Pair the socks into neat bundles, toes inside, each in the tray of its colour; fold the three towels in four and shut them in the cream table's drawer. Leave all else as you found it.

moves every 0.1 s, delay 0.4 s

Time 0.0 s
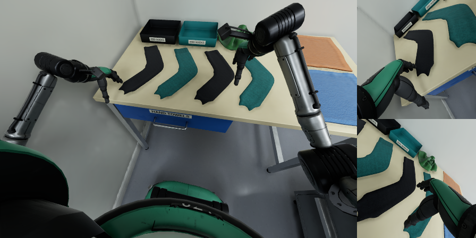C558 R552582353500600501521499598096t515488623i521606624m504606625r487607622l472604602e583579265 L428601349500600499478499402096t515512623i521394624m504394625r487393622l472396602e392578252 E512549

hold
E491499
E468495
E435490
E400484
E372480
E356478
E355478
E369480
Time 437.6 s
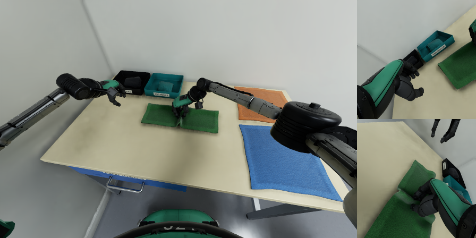C549 R501626366498600500401498517006t514531625i520552625m504552626r488547622l472549609e572560297 L434599364503598521483521404036t515478624i521428625m504428625r487428621l473426609e386565258 E500544

Rt507543478
Ri497475488
Rt507544477m504487493
Rt507545477i497475487m504486493
Ri497475487
Rt507546476
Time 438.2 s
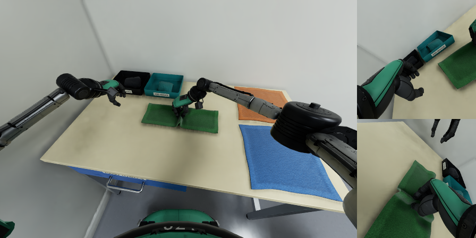C549 R501626366498600500401498517003t514533624i521551626m501551626r488547622l472549609e572560297 L434599364503598521483521404036t515478624i521428625m504428625r487428621l473426609e386565258 E500544

Rm503485492
hold
hold
hold
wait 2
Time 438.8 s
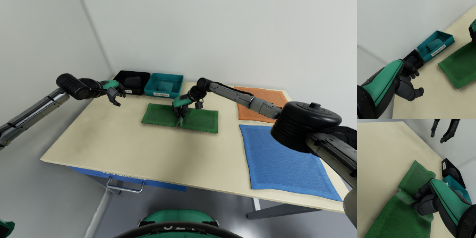C549 R502626366498600500401498517003t514533625i521551626m503551626r488547622l472549609e572560298 L434599364503598521483521404036t515478624i521428625m504428625r487428621l473426609e386565258 E500544

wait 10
R501501499
R501498499
R500495499
R500490500
R500486500
R501484500
R500484500e505490502
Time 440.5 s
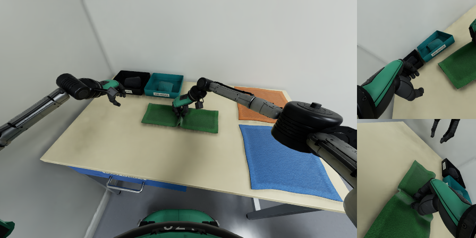C549 R502626366498600500401498517003t515533625i521551626m504552627r488547622l472549609e572560297 L434599364503598520483521404036t515478624i521428625m504428625r487428621l473426609e386565258 E500544

R500483500
R499483500
R500484500
R500485500
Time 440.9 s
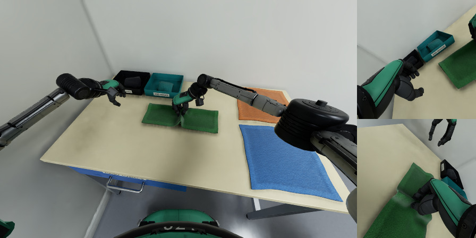C549 R502621366498600500401498517003t515533625i521551626m504552627r488547622l472549609e574558298 L434599364503598521483521404036t515478624i521428625m504428625r487428621l473426609e386565258 E500544

R501487500
R500490500
R500492500
hold
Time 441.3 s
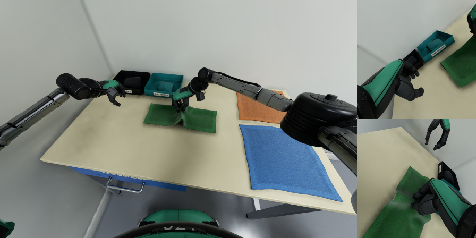C549 R502615366498600500401498517003t515533625i521551626m504552627r488547622l472549609e576554298 L434599364503598520483521404036t515478624i521428625m504428625r487428621l473426609e386565258 E500544

hold
hold
hold
hold
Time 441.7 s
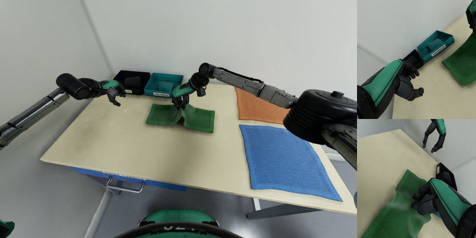C549 R502611366498600500401498517003t515533625i521551626m504552627r488547622l472549609e576552298 L434599364503598520483521404036t515478624i521428625m504428625r487428621l473426609e386565258 E500544

R500496500
R500492500
R500486500500501500500
R500482499
R501477499500501501500
R501475499500501501500e508487500
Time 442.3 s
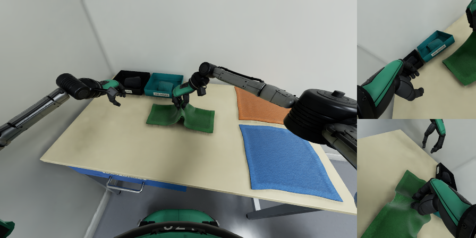C549 R502610366498600500401498517003t515533625i521551626m504552627r488547622l472549609e577552298 L434599364503598520483521404036t515478624i521428625m504428625r487428621l473426609e386565258 E500544

R502474499 Le498496500
R501474499500501500500
R502473499500502500500
R501474499
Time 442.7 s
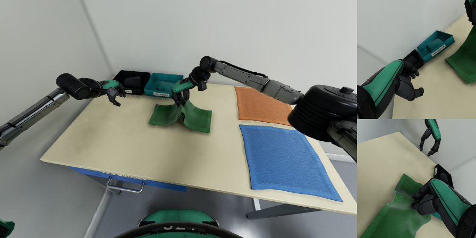C549 R502603366498600500402498518003t515533625i521551626m504552627r488547622l472549609e578550299 L434599364503598520483521404036t515478624i521428625m504428625r487428621l473426609e386565258 E500544

R502473499500503501500
R502473498500504501500
R503474497500505501500
R502474497501505501500
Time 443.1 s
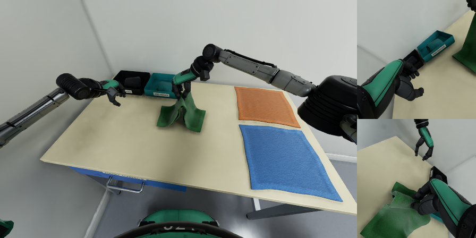C549 R502593365497600500402497520003t515533625i521551626m504552627r488547622l472549609e581544299 L434599364503598520483521404036t515478624i521428625m504428625r487428621l473426609e386564258 E500544

R503474497501505501500
R503474497500504501500e508487497
R503476498500504501500e506487498
R502480498500504501500e505491498
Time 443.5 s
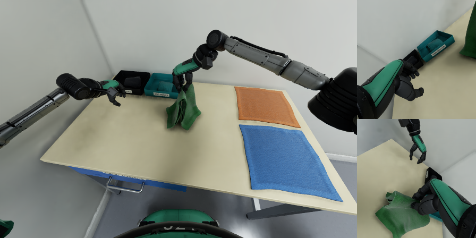C549 R503583365496600501403496525003t514533625i521551626m504552627r488547622l472549609e584540298 L434599364503598520483521404036t515478624i521428625m504428625r487428621l473426609e385564258 E500544

R501484498500503501500e504493498
R501488498500502501500
hold
R501498499
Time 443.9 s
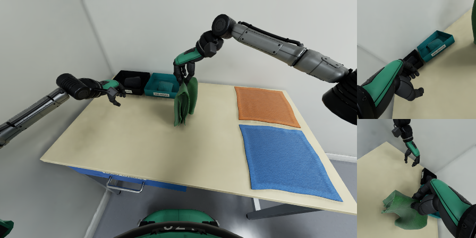C549 R504573364494600502405494531003t514534625i521551626m504552627r488547622l472549609e587536297 L434599364503598520483521404036t515478624i521428625m504428625r487428621l473426609e385564258 E500544

hold
hold
hold
hold
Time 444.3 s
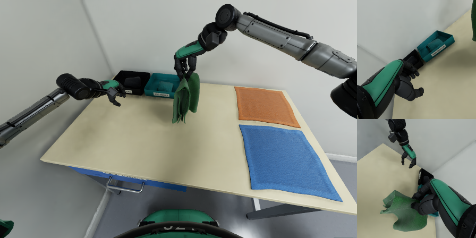C549 R505568363493600502406493534003t514534625i521551626m504552627r488547622l472549609e589534296 L434599364503598520483521404036t515478624i521428625m504428625r487428621l473426609e386564258 E500544

hold
hold
hold
hold
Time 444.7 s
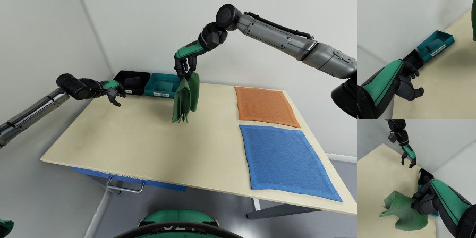C549 R505568363493600502406493534003t514534625i521551626m504552627r488547622l472549609e589534296 L434599364503598520483521404036t515478624i521428625m504428625r487428621l473426609e386564258 E500544

hold
hold
hold
B498501499
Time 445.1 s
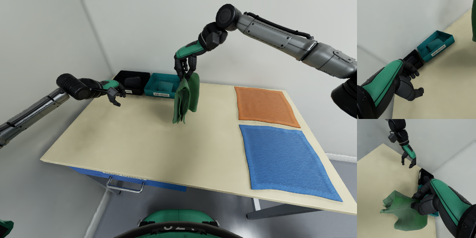C549 R505568363493600502406493534003t514534625i521551626m504552627r488547622l472549609e589534296 L434599364503598520483521404036t515478624i521428625m504428625r487428621l473426609e386564258 E500544

B491502498
B481505495
B471507492
B461510489
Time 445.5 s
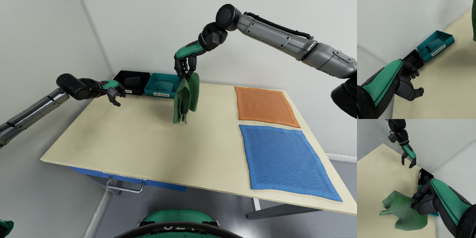C549 R505568363493600502406493534003t514534625i521551626m504552627r488547622l472549609e589534296 L434599364503598520483521404036t515478624i521428625m504428625r487428621l473426609e386564258 E500544

B452512488
B444515486
B439517484
B434518482
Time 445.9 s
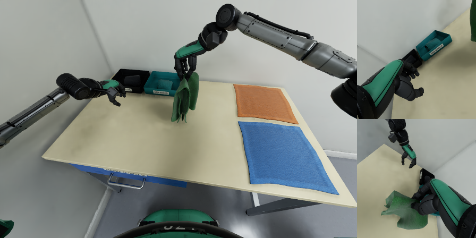C549 R505568363493600502406493534003t514534625i521551626m504552627r488547622l472549609e588534295 L434600364503598520483520404036t515478624i521428625m504428625r487428621l473426609e385564257 E500544

B431518481
B429519481
B428519481
B429519482
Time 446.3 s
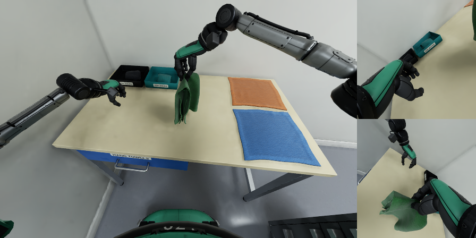C549 R505568363493600502406493534003t514534625i521551626m504552627r488547622l472549609e588534296 L434599364503598520483520404036t515478624i521428625m504428625r487428621l473426609e385564258 E500544

B433518482
B438517483
B443515484
B450513487
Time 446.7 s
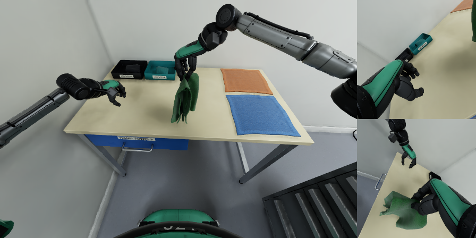C549 R505568363493600502406493534003t513534625i521551626m504552627r488547622l472549609e588534296 L434599364503598520483521404036t515478624i521428625m504428625r487428621l473426609e385564258 E500544

B458511489
B468508492
Rt508545476 B478506494
B488503497
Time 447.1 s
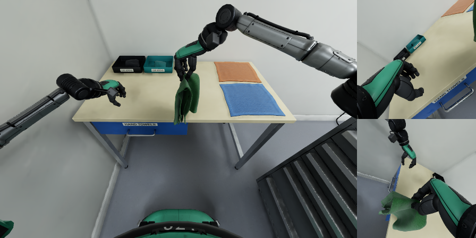C549 R505568363493600503406493534003t513534625i521551626m504552627r488547622l472549609e589534297 L434599365503598521483521404036t515478624i521428625m504428625r487428621l473426609e386564259 E500544

Rm501483491
hold
hold
hold
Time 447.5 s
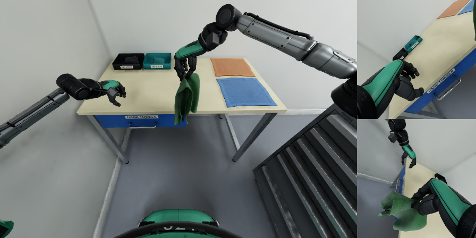C549 R505568363493600503406493534003t513534625i521551626m504552627r488547622l472549609e589534298 L434599365503598521483521404036t515478624i521428625m504428625r487428621l473426609e386565259 E500544

hold
hold
hold
hold
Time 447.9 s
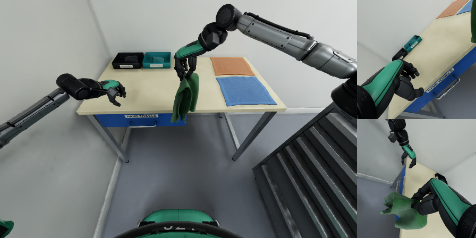C549 R505568363493600502406493534003t513534625i521551626m504552627r488547622l472549609e589534296 L434600364503598520483521404036t515478624i521428625m504428625r487428621l473426609e385564258 E500544

hold
hold
hold
hold
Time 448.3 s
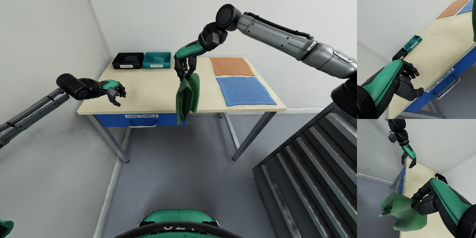C549 R505568363493600502406493534003t513534625i521551626m505552627r488547622l472549609e589534296 L434599364503598521483521404036t515478624i521428625m504428625r487428621l473426609e386564258 E500544

hold
hold
hold
hold
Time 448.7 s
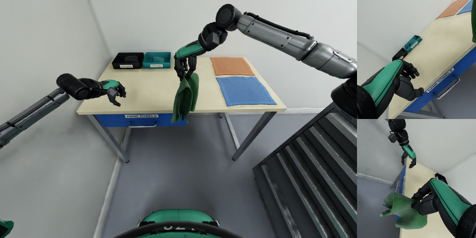C549 R505568363493600502406493534003t513534625i521551626m505552627r488547622l472549609e589534296 L434599364503598520483521404036t515478624i521428625m504428625r487428621l473426609e386564258 E500544

hold
hold
hold
hold
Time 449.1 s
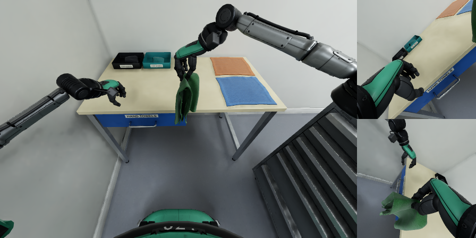C549 R505568363493600502406493534003t513534625i521551626m505552627r488547622l472549609e589534296 L434599364503598520483521404036t515478624i521428625m504428625r487428621l473426609e386564258 E500544

hold
hold
hold
hold
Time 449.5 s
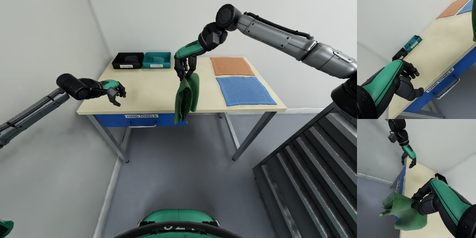C549 R505568363493600502406493534003t513534625i521551626m505552627r488547622l472549609e589534296 L434599364503598520483521404036t515478624i521428625m504428625r487428621l473426609e386564258 E500544

hold
hold
hold
hold
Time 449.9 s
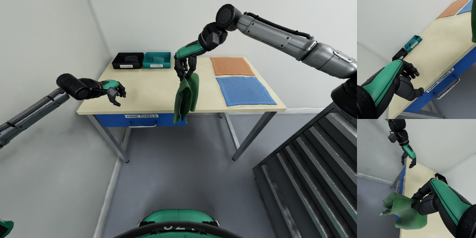C549 R505568363493600502406493534003t513534625i521551626m505552627r488547622l472549609e589534296 L434599364503598520483521404036t515478624i521428625m504428625r487428621l473426609e386564258 E500544

hold
hold
hold
hold
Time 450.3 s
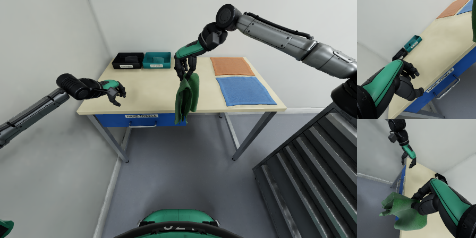C549 R505568363493600502406493534003t513534625i521551626m505552627r488547622l472549609e589534296 L434599364503598520483521404036t515478624i521428625m504428625r487428621l473426609e386564258 E500544

hold
hold
hold
hold
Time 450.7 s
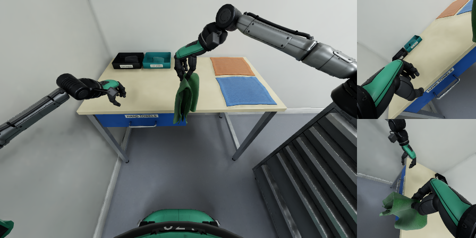C549 R505568363493600502406493534003t513534625i521551626m505552627r488547622l472549609e589534296 L434599364503598520483521404036t515478624i521428625m504428625r487428621l473426609e386564258 E500544

hold
hold
Lt512494500i501490501m500497502r500499500
Lt538476493i502471498m500480504r499489502l499497500
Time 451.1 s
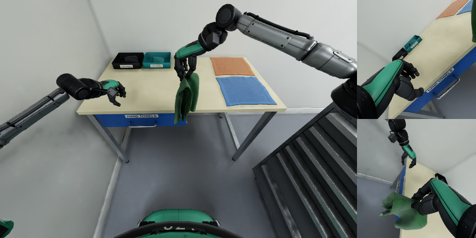C549 R505568363493600502406493534003t513534625i521551626m505552627r488547622l472549609e589534296 L434599364503598520483521404036t515478624i521428625m504428625r487428621l473426609e386564258 E500544

Lt551456479i504447486m500447497r498467500l495485498
Lt540441463i505443474m501431481r497449491l491469490
Lt505437455i504462478m501446478r496446479l490462482
Lt489456466i502482486m501470480r498464481l493468480
